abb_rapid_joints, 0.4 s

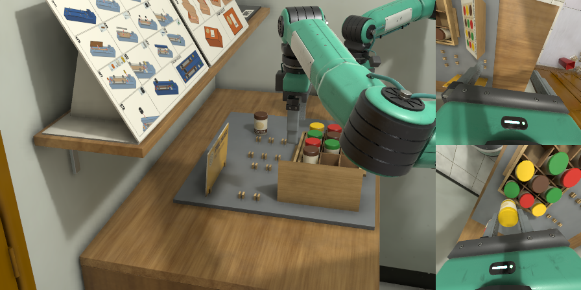R joints 116 70 -114 127 -83 85 -80, 443 -330 161, 0 -1 -100, 71 71 0, 42. L joints 107 39 -89 105 -74 98 -112, 543 153 280, 0 0 -100, 0 100 0, 110. Torso joints 639. Base. Camera 425 1140 723, 25 -86 -44, -96 -27 -2
T_ROB_R: MoveAbsJ [116.2,69.9,-114.3,127.3,-83.2,85.4,-79.8], vmax, fine, tool0;
T_ROB_R: g_MoveTo 41.7;
T_ROB_L: MoveAbsJ [106.7,38.6,-88.5,104.9,-74.4,98.2,-112.4], vmax, fine, tool0;
T_ROB_L: g_MoveTo 110.0;
Set_torso [639.1];
Set_base [0.0,0.0,0.0];

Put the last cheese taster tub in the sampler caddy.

T_ROB_R: MoveAbsJ [114.1,54.7,-111.6,125.7,-80.0,80.9,-67.5], vmax, fine, tool0;
T_ROB_R: g_MoveTo 38.4;
T_ROB_L: MoveAbsJ [106.5,38.7,-88.6,105.2,-74.6,98.0,-112.3], vmax, fine, tool0;
Set_torso [641.5];
Set_base [0.1,0.0,0.0];
